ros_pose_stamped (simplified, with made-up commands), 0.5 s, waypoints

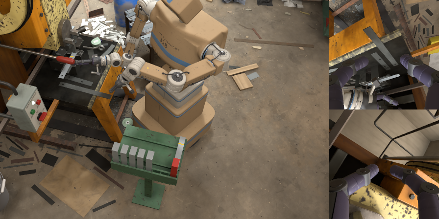R 526 -347 199, 87 -47 13, 18 56 81, 16, tips 0 -16 146, 0 16 146. L 460 -66 175, 13 -46 -88, 99 11 9, 46, tips 0 32 146, 0 -31 146. Base. Camera 1111 885 1655, -42 -37 -83, -71 70 5
right_pose: {position: {x: 0.5256, y: -0.3469, z: 0.1989}, orientation: {x: 0.436, y: 0.494, z: 0.173, w: 0.732}}
right_gripper: {position: 0.0157}
right_thumb: {thumb_x: 0.0000, thumb_y: -0.0162, thumb_z: 0.1463}
right_index: {index_x: 0.0000, index_y: 0.0160, index_z: 0.1465}
left_pose: {position: {x: 0.4604, y: -0.0658, z: 0.1747}, orientation: {x: 0.655, y: 0.714, z: -0.128, w: 0.210}}
left_gripper: {position: 0.0460}
left_thumb: {thumb_x: 0.0000, thumb_y: 0.0317, thumb_z: 0.1462}
left_index: {index_x: 0.0000, index_y: -0.0309, index_z: 0.1463}
base: {forward: 0.0000, left: 0.0000, turn_left: 0.000}

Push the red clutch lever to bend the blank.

right_pose: {position: {x: 0.5401, y: -0.2891, z: 0.3558}, orientation: {x: 0.221, y: 0.559, z: 0.134, w: 0.788}}
right_gripper: {position: 0.0160}
right_index: {index_x: 0.0000, index_y: 0.0159, index_z: 0.1465}
left_pose: {position: {x: 0.4605, y: -0.0658, z: 0.1745}, orientation: {x: 0.655, y: 0.714, z: -0.128, w: 0.210}}
left_gripper: {position: 0.0467}
left_thumb: {thumb_x: 0.0000, thumb_y: 0.0323, thumb_z: 0.1456}
left_index: {index_x: 0.0000, index_y: -0.0306, index_z: 0.1462}
